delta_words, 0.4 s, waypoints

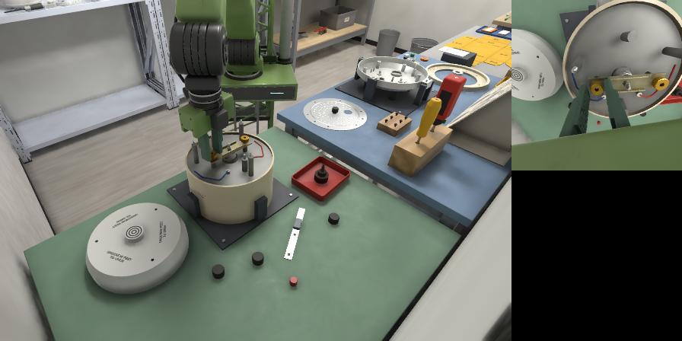R -98 434 550, 0 100 0, 63 0 77, 26. Base. Camera 585, 0 66 75, 100 0 0

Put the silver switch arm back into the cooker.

R right 1 up 16 near 1 tipaway 0 B500500500
